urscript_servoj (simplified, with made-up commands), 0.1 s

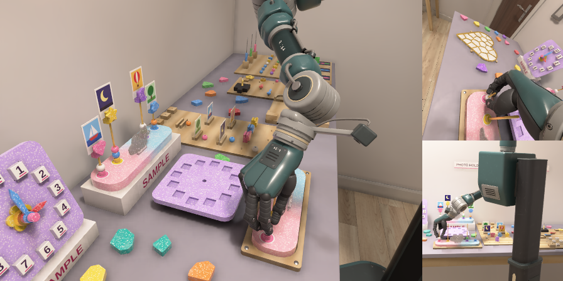R joints 71 26 -108 104 26 -51 80, 487 67 881, -2 8 -100, 90 44 2, 11, tips 15 34 124, 24 58 126, 7 60 126, -10 43 56, -22 42 51. Torso joints 802. Base. Camera 669 381 1255, -20 -83 -52, -97 23 1
servoj([1.2397, 0.4615, -1.8890, 1.8069, 0.4614, -0.8886, 1.4028])
rq_move(227)
set_thumb([0.015, 0.034, 0.124])
set_index([0.024, 0.058, 0.126])
set_middle([0.007, 0.060, 0.126])
set_ring([-0.010, 0.043, 0.056])
set_little([-0.022, 0.042, 0.051])
set_torso([0.802])
set_base([0.000, 0.000, 0.0000])

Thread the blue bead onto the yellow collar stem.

servoj([1.2706, 0.4666, -1.8890, 1.8322, 0.4891, -0.9020, 1.4013])
rq_move(198)
set_thumb([0.015, 0.028, 0.124])
set_index([0.024, 0.066, 0.126])
set_middle([0.007, 0.066, 0.126])
set_ring([-0.010, 0.041, 0.059])
set_little([-0.021, 0.040, 0.054])
set_base([0.000, 0.000, 0.0002])
